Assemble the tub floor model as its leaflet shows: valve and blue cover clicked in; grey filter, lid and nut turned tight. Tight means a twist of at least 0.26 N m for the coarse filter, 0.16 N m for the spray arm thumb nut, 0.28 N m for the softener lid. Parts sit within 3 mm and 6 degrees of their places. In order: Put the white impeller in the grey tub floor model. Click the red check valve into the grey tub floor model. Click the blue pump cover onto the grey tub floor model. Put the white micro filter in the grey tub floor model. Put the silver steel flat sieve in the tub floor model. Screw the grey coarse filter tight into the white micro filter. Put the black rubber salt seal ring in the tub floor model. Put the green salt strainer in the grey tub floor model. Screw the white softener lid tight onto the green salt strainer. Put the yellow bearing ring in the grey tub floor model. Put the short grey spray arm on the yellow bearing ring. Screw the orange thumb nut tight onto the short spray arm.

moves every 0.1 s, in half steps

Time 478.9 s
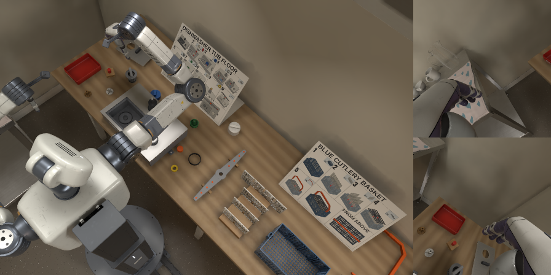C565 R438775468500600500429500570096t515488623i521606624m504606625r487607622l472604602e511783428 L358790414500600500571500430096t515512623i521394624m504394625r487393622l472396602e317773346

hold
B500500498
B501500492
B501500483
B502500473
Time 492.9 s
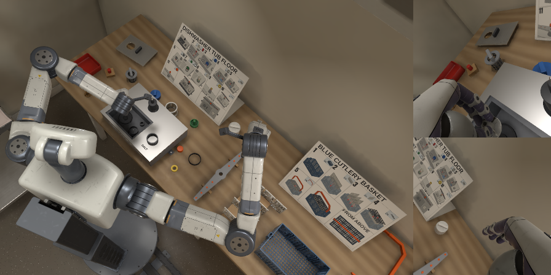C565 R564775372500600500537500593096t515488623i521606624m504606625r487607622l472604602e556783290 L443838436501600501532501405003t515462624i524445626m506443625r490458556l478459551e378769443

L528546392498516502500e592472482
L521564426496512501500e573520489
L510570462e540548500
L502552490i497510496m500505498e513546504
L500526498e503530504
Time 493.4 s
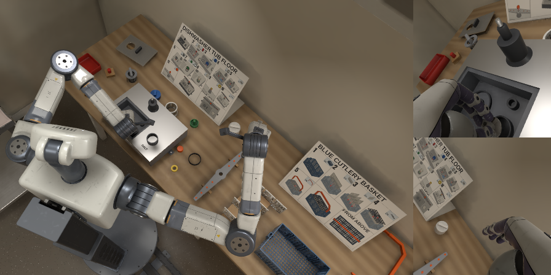C565 R565775372500600500537500593096t515488623i521606624m504606625r487607622l472604602e556783290 L447851420500600500524500403004t515463624i524445626m506443625r490457556l478458550e393772441

hold
hold
hold
L502510502506500497500
L503520504509500493500
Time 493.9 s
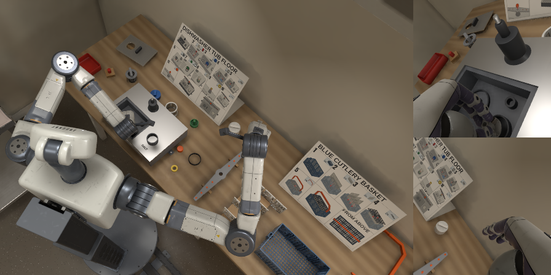C565 R565775372500600500537500593096t515488623i521606624m504606625r487607622l472604602e556783290 L448852420501600501524501403004t514463624i523445626m506443625r490457556l478458550e393773441

L502528502507500495500
L500528500504500497500
L500526500
L500522500
L500514500
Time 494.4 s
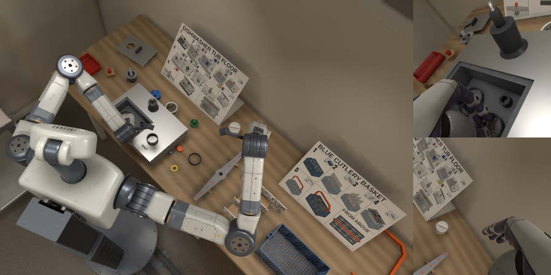C565 R564775372500600500537500593096t515488623i521606624m504606625r487607622l472604602e556783290 L448859421504600505524504403004t514463624i523445626m506443625r490457556l478458550e395778441

hold
hold
hold
Lt501493498i499505498m500502499
Lt500501500i500501500m500501500
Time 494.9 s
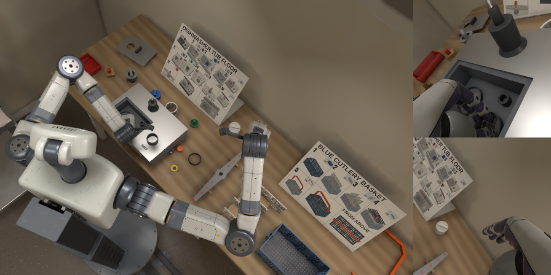C565 R564775372500600500537500593096t515488623i521606624m504606625r487607622l472604602e556783290 L448860421504600505524504403005t514463624i523444626m506443625r490457556l478458550e395779441

Lt500502500i500498500m500498500
Lt500504500i500496500m500496500
Lt501505500i500492500m500493500r500501502l500501501
Li500493499m500494500r500504504l501502505
Li500496499m500498500r500501505l500501504
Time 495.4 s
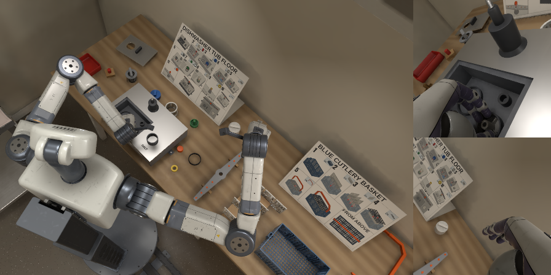C565 R564775372500600500537500593096t515488623i521606624m504606625r487607622l472604602e556783290 L448860421504600505524504403018t515470624i524437625m506436625r490460559l478460554e395778441

Li500499500r500501503l501502504
L500484500r500500502l501501504
L500454500r500500502l501501504
L494428513i500501500r500500502e472446502
L483416535r500500502
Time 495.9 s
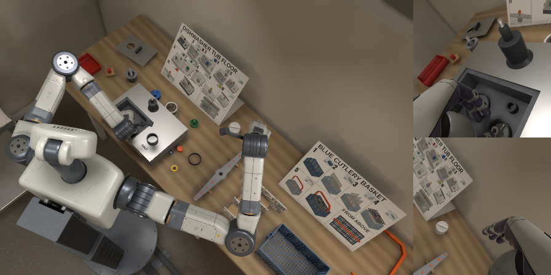C565 R565775372500600500537500593096t515488623i521606624m504606625r487607622l472604602e556783290 L447850422504600505524504403018t515470624i524437626m506437625r490459563l479461559e392773441

L468430568r500500502l500500501
L452464598498500502500r500500502
L444492620496498503500r500500502
L441502628e389494501
L443500628498498502500e402494495
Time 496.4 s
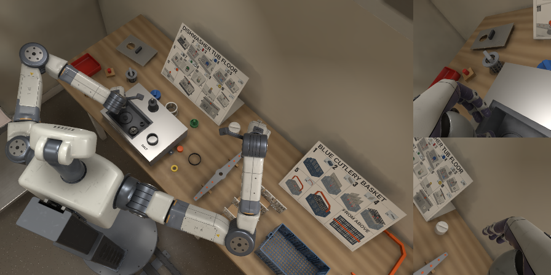C565 R564775372500600500537500593096t515488623i521606624m504606625r487607622l472604602e556783290 L435843449503600502525502403018t515470624i524437625m506437625r490460566l479461560e367766443

L441498628e411494489
L441500627e421500488
L441500627500498500500
L441500628498498502500
L441500628498498502500
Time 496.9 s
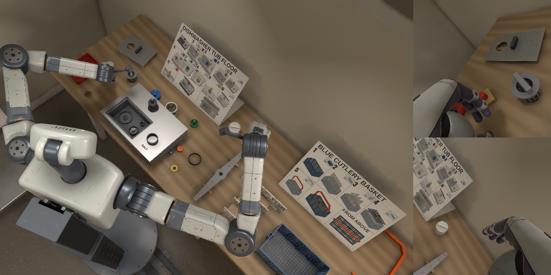C565 R564775372500600500537500593096t515488623i521606624m504606625r487607622l472604602e556783290 L420843481501600501526500403018t515470624i524437625m506437625r490459566l479461560e349767440

L444506622e477510495
L449518613500498500500
L460534585
L479552548
L493548519
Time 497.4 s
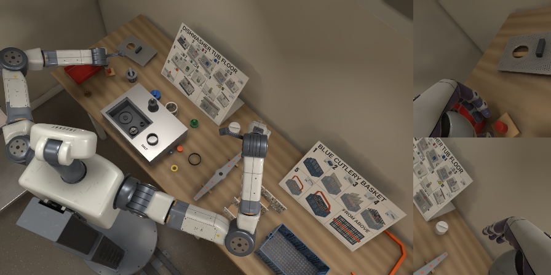C565 R564775372500600500537500593096t515488623i521606624m504606625r487607622l472604602e556783290 L409850502500600500526499404018t515470624i524437625m506437625r490459566l479461560e346772440

L501528504
hold
L502500498500500502500
hold
L500500500500500500500
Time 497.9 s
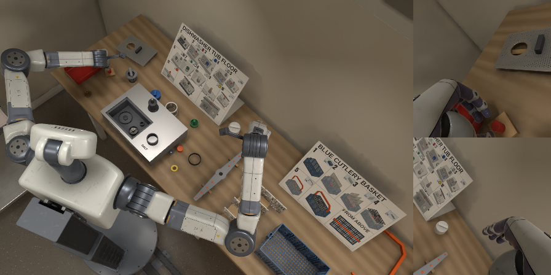C565 R564775372500600500537500593096t515488623i521606624m504606625r487607622l472604602e556783290 L410852502500600500527500404018t515470624i524437625m506437625r490459566l479461560e347774441

L502504500t500506500i500494500m501494500
L504518501i500493500
L506534501
L504540501i500498500
L502536502e513510504
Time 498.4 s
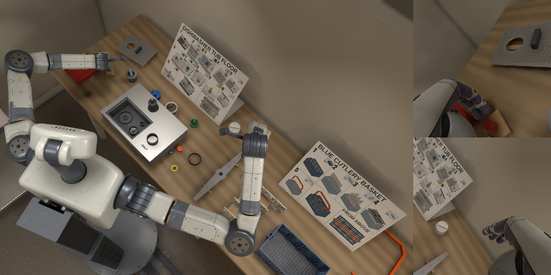C565 R565775372500600500537500593096t515488623i521606624m504606625r487607622l472604602e556783290 L410858502500600500527500404030t515476624i524430625m507431625r490459566l479461560e349777442

L502522500e513504504
Le504502501
hold
L498500500
hold
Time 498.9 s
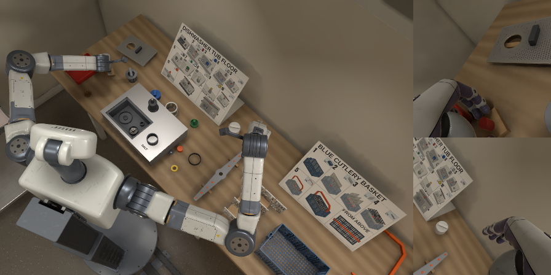C565 R564775372500600500537500593096t515488623i521606624m504606625r487607622l472604602e556783290 L411860502500600500527500404030t515476624i524430625m507431625r490459566l479461560e350777442

hold
Lt500495500i500505500m500504500
hold
Lt500495500i500506500m500504500
Lt500496500i500506500m500504500
Lt500496500i500506500m500504500
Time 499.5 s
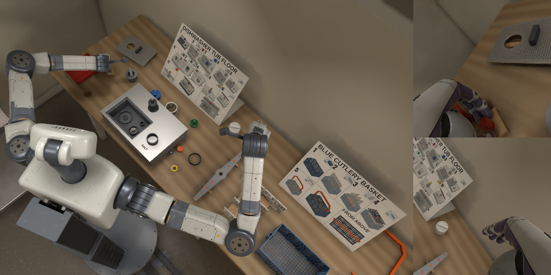C565 R564775372500600500537500593096t515488623i521606624m504606625r487607622l472604602e556783290 L410860502500600500527500404018t515470624i524437626m507436625r490459566l479461560e350777442

Lt500496500i500506500m500504500
Lt500496500i500506500m500504500
Lt500501500i500501499m500505500
Lt501495498i499503498m499502499
Lt502485495i499506497m499504497r500500498l500499498
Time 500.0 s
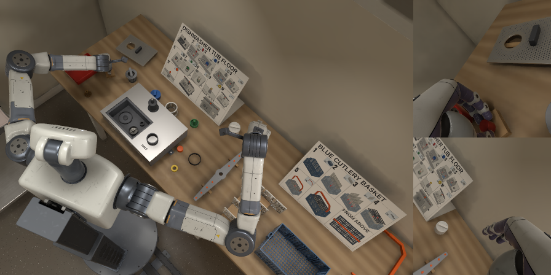C565 R564775372500600500537500593096t515488623i521606624m504606625r487607622l472604602e556783290 L410860502500600500527500404012t515469625i524442625m507440625r490459566l479461560e350777442

Lt502482494i499507498m499504497r500500497l501500497
Lt501485495m500505498r500500497l501499497
L500496500i498508498m500506498r500500497l501499497
L500472500i498508497m500507497r500500497
L500442500m500508497r500500497l500500498
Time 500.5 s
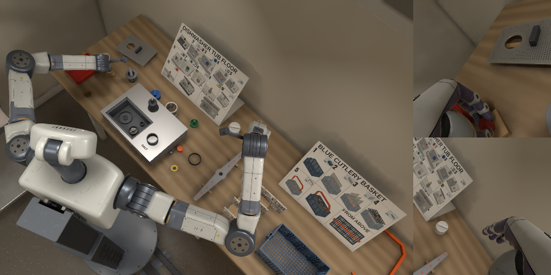C565 R564775372500600500537500593096t515488623i521606624m504606625r487607622l472604602e556783290 L410859502500600500527500404009t515465624i524443625m506439625r490459561l479460555e349777442

L503410495t502486496i498508497r500500497l500500498e487458492
L510398484500496500500t502485495l500500498e490448489
L531416453500490500500m499508496r500499497l500499498e509452495
L551448421500484500500t502483494i498509497l500499498e526464500
L566478401498480500500t502481493i498510496m500509495e548478507
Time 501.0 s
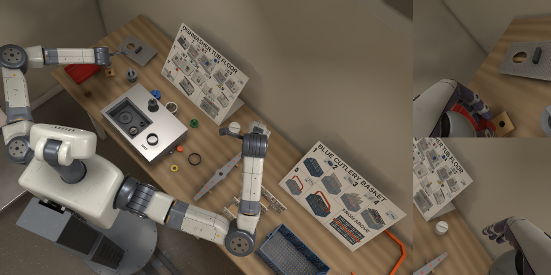C565 R564775372500600500537500593096t515488623i521606624m504606625r487607622l472604602e556783290 L416839494501600501532500405009t515465624i524443625m506440625r490459557l478459552e349766440

L569494394498478500500m500509496r499499499l500499499e564486510
L572500390498476502500
L570502390500476500500t503481493r500498499
L572504388498478500500
L572502388498478500500e593498502
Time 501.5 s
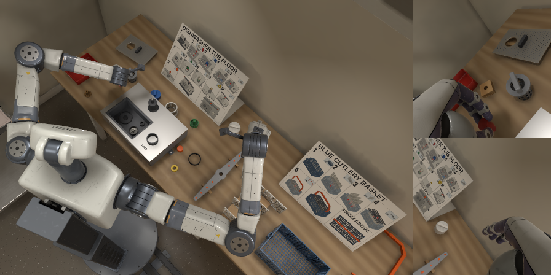C565 R564775372500600500537500593096t515488623i521606624m504606625r487607622l472604602e556783290 L433838467501600501550500413008t515465624i524444625m506440624r490457556l478458551e366764443

L570502390498478500500e601498497
L572502390500476500500e606498490
L570504390500476500500e612486479
L568508392498478500500e611490473
L559530410498482500500e594516477
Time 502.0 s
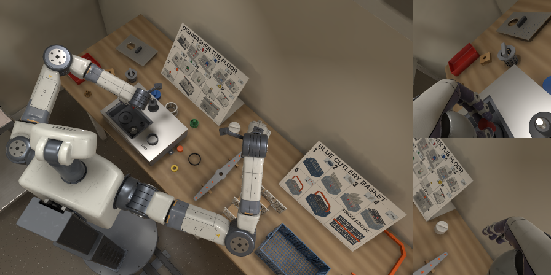C565 R565775372500600500537500593096t515488623i521606624m504606625r487607622l472604602e556782290 L450838440500600501566500425008t515465624i524444625m506440624r490457556l478458551e393762439

L546556428498486500500e580540482
L526566458498490500500
L510558484
L502536498
hold
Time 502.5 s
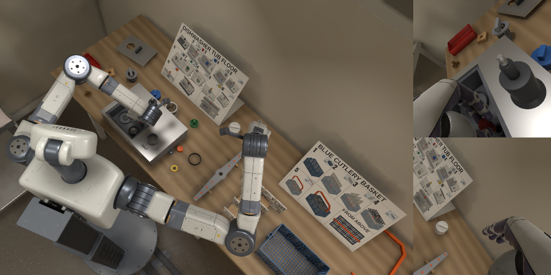C565 R565775372500600500537500593096t515488623i521606624m504606625r487607622l472604602e556783290 L457851430500600500572500430008t515465624i524444625m506440624r490457556l478458551e405771437

L500500500
hold
hold
L500512502502500498500
L503522504504500497500
